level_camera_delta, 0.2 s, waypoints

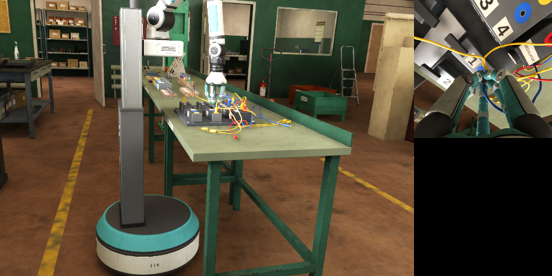R 54 290 1754, 0 100 0, 20 0 -98, 7, tips 0 -11 150, 13 -4 147, 6 10 149, -6 10 148, -12 -4 147. Base. Camera 1259, 1 26 96, 100 -4 0

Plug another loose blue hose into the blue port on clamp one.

R499505497500500500493t500521488i496500498m488483488r510483488l504501498 B500500500
